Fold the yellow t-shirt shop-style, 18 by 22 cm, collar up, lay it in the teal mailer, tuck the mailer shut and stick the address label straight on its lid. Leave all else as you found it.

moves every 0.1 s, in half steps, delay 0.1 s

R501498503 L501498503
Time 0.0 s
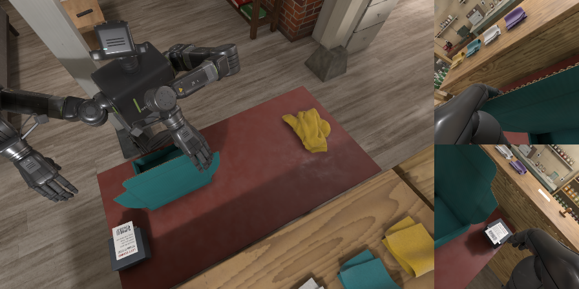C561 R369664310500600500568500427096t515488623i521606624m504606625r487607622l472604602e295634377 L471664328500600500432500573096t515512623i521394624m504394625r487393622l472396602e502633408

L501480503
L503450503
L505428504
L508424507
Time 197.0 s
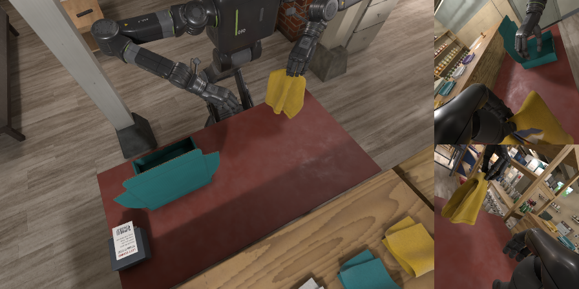C561 R502674388530595493592469477047t516516624i521578625m504578626r487578622l472580609e397622429 L565658416495599491549510586000t516463625i521447626m504450627r488453622l473451609e647608482

L489504507500470500500
L489504507501470498500
L489504507503470499500
L489506507503470499500
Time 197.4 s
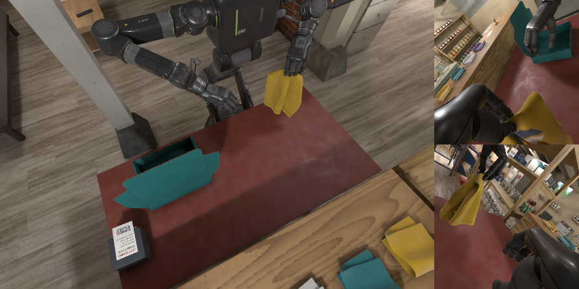C561 R502674388530595493592469477047t516516624i521578625m504578626r487578622l472580609e397622429 L563659417497600491531509594000t516463625i521447626m504450627r488453622l473451609e645606477

L487508508504468499500
L487510508504468499500
L487512508504468499500e466478455
L487516508504468499500
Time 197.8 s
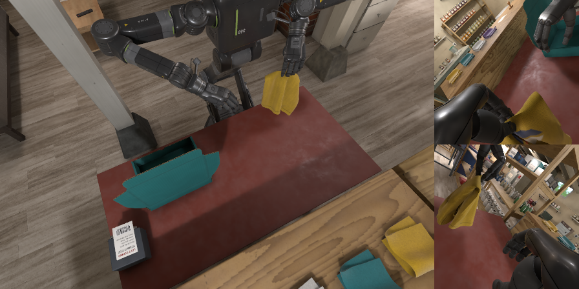C561 R502674388530595493592469477047t516516624i521578625m504578626r487578622l472580609e397622429 L560661419499600493511507599000t516463625i521447626m504450627r488453622l473451609e639603469

L487518508506468500500
L487520506506468500500
L490524505506468500500
L490526505504468499500
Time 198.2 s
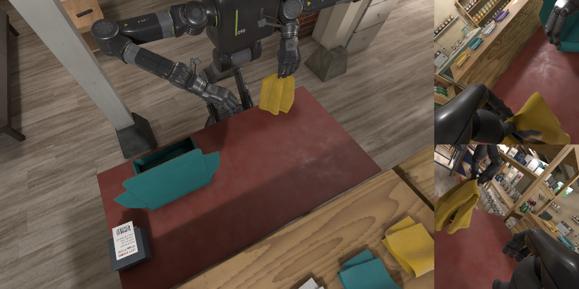C561 R502674388530595493592469477047t516516624i521578625m504578626r487578622l472580609e397622429 L557665420500600497490503599000t515463625i521447626m504450627r488453622l473451609e632601459

L492528504504468499500
L494530500504470501500
L501540492502476501500
L506548483498480499500
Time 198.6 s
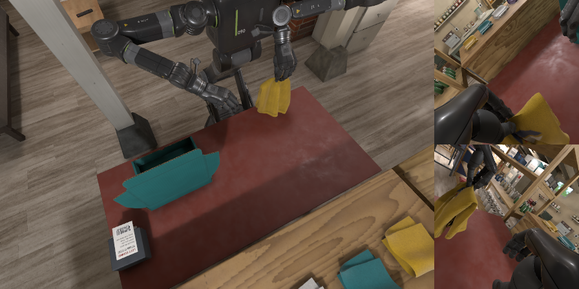C561 R502674388530595493592469477047t516516624i521578625m504578626r487578622l472580609e397622429 L555671420500600499471501596000t515463625i521447626m504450627r488453622l473451609e625604452

L513556473495482496500e480532470
L516562465494484498500e481532475
L519564462496484499500e486536479
L521562461496486499500e493544483
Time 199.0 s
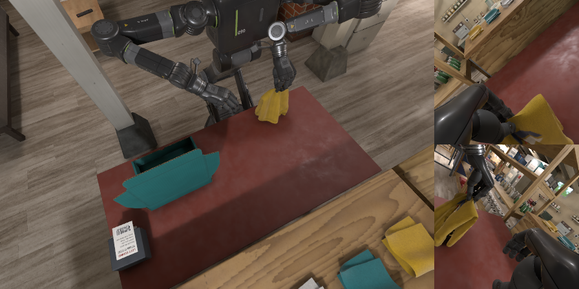C561 R502674388530595493592469477047t516516624i521578625m504578626r487578622l472580609e397622429 L558683414502600497460504592000t515463625i521447626m504450627r488453622l473451609e622610447

L521556463494490498500e498544487
L520552464492496498500e495538490
Re500504500 L520548464492498498500e496530492
L520548464495500496500
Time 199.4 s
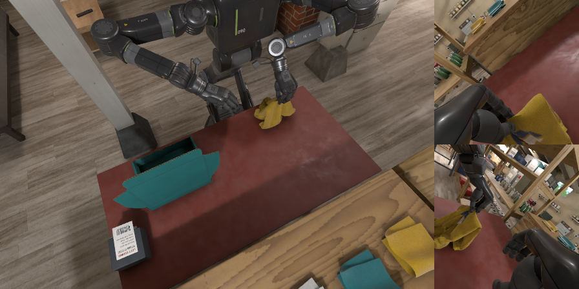C561 R502675388530595493592469477047t516516624i521578625m504578626r487578622l472580609e397622429 L562694406503600493456508590000t515463625i521447626m504450627r488453622l473451609e622618445

L520542464494500498500
L520544464494500498500
L520542464494500498500
L520540464495500496500
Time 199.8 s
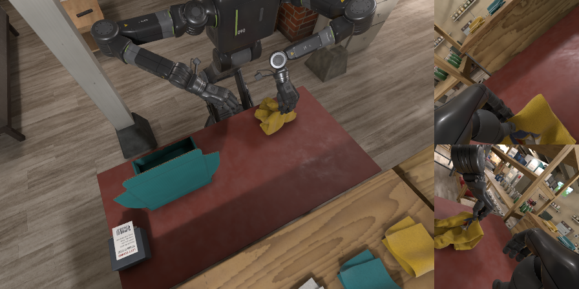C561 R502674388530595493592469477047t516516624i521578625m504578626r487578622l472580609e397622429 L565701400505599490456511589000t515463625i521447626m504450627r488453622l473451609e622622445

L520538464494500498500e495522496
L519538466494500498500e495522496
L519536466e495522496
L518536466496500499500e497526497
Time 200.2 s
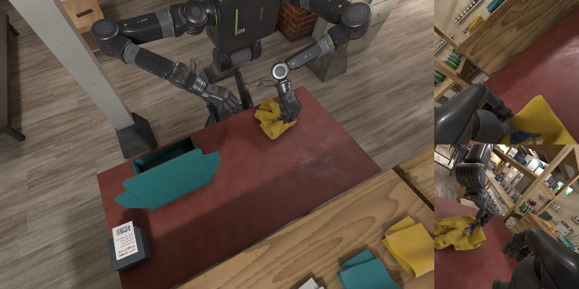C561 R502674388530595493592469477047t516516624i521578625m504578626r487578622l472580609e397622429 L569710392507599487457514589000t515463625i521447626m504450627r488453622l473451609e621628444

L518534466e498534499
L518532466496500499500e503544505
L519532468
L519534468
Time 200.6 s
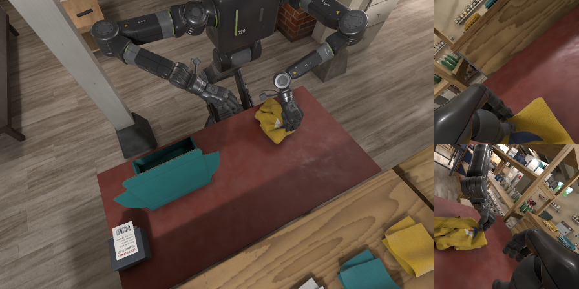C561 R502674388530595493592469477047t516516624i521578625m504578626r487578622l472580609e397622429 L572717385507599486457516589000t515463625i521447626m504450627r488453622l473451609e621635444

L519532468
L517532468
L518530466501500503500e497530503
L516528470503500503500e498536506
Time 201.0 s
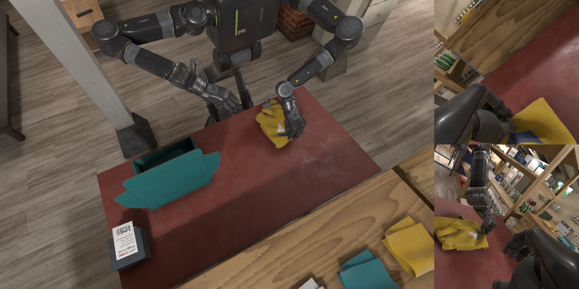C561 R502674388530595493592469477047t516516624i521578625m504578626r487578622l472580609e397622429 L575723379507599486457515589000t515463625i521447626m504450627r488453622l473451609e620640444

L513518479e500528506
hold
hold
L501498503
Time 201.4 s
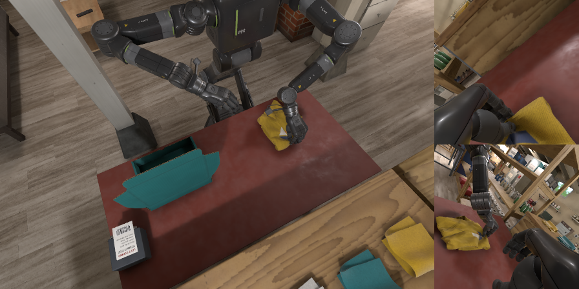C561 R502674388530595493592469477047t516516624i521578625m504578626r487578622l472580609e397622429 L577725376506599487457514589000t515463625i521447626m504450627r488453622l473451609e620643445

hold
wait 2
L503498499t504466484i498520491m501510494r499498500l499497500
L503498497t502487494i499503498m500494499r499489501l496488502
L504498495t501512499i500484500m499482499r499478501l498474501
